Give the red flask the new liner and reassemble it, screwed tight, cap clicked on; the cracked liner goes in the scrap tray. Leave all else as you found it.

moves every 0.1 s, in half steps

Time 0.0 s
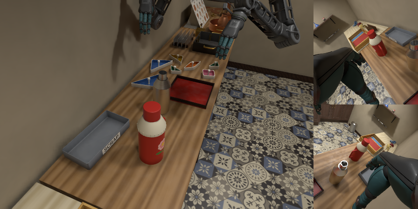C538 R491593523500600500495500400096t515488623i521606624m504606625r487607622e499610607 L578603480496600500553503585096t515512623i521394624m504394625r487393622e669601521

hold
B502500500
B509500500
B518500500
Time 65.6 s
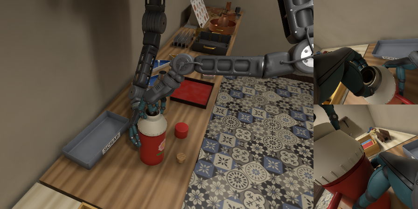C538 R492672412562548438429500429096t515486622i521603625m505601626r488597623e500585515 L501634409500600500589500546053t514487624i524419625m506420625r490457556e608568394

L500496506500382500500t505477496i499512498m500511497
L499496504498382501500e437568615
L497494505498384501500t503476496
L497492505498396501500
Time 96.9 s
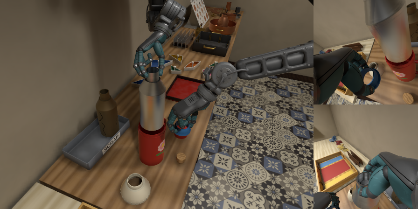C538 R498593408517582446404502474034t516521625i524569625m506571625r490543555e504586526 L525627384500600500595500531044t515485624i524425625m506426625r490457556e631541383

R500510500
R500510500
R498510501
R500510500
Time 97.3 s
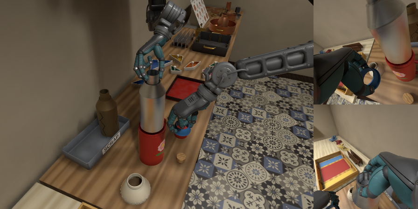C538 R498595408517582445404502474034t516521625i524569625m506571625r490543555e504586527 L525627384500600500595500531044t515485624i524425625m506426625r490457556e631541383

R500508500
hold
hold
hold
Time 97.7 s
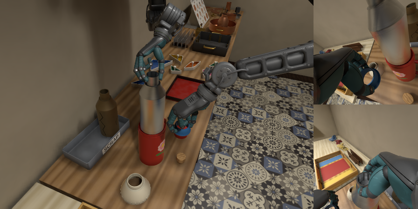C538 R498597408517582445404502474034t516521625i524569625m506571625r490543555e504586527 L525627384500600500595500531044t515485624i524425625m506426625r490457556e631541383

R500518500
R500542500
R501566502501500502500
R502578499
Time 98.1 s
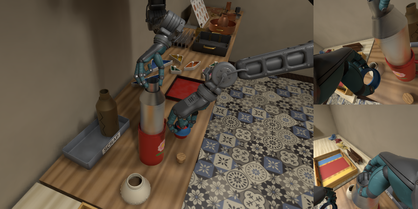C538 R498604409516582446404502474034t516521625i524569625m506571625r490543555e503586529 L525627384500600500595500531044t515485624i524425625m506426625r490457556e631541383

R502586499t502524493
R502586499
R500586500500498500500
R500584500
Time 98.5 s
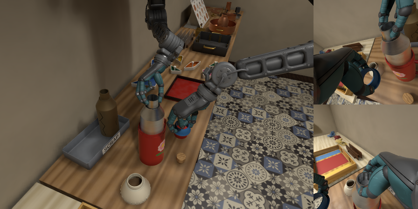C538 R498623409516582446404502474034t515522624i524569625m506572625r490543555e502586532 L525627384500600500595500531044t515485624i524425625m506426625r490457556e631541383

R500578500
R502568499
R502552499
R500534500
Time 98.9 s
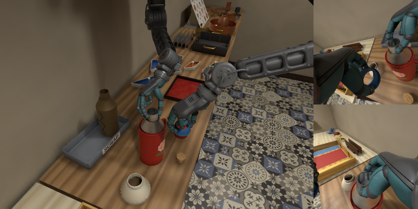C538 R498638409516582446404502473034t515522624i524570626m506572625r490543555e502586531 L525627384500600500595500531044t515485624i524425625m506426625r490457556e631541383

R499516498
hold
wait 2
R501502502t501519495i499492498m499492497
Rt499504501i500508500m499501499r500498505
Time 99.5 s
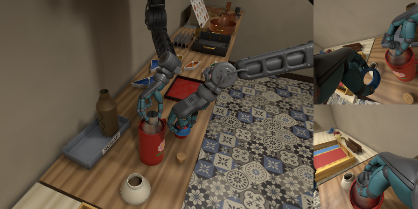C538 R497640409516582446404502474034t515522624i524570626m506572625r490543555e502586530 L525627384500600500595500531044t515485624i524425625m506426625r490457556e631541383

Rt501477501i501531497m499525498r499500527
Rt500452491i501552486m499546490r497530555
Rt499448484i497548482m499547487r497575549
Rt499466483m499534485r497587519
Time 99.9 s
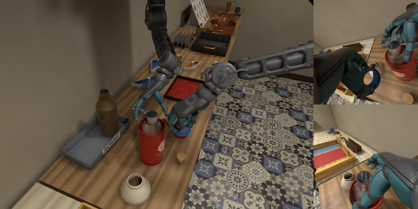C538 R498640409516582446404502474096t515480619i524619615m505614617r487570612e502586530 L525627384500600500595500531044t515485624i524425625m506426625r490457556e631541383

Rt499484488i497511492r500560493
Rt500494494
Rr501506495
R491506507496494499500t501505504i500496504m500495504r500495504 L495494505500492500500
